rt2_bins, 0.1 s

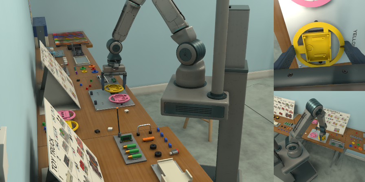R 461 13 36, 7 1 -100, 86 50 7, 102. Base. Camera -95 1601 674, 24 -90 -37, -97 -25 -3

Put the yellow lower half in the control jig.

0 129 128 127 128 132 128 40 128 128 128
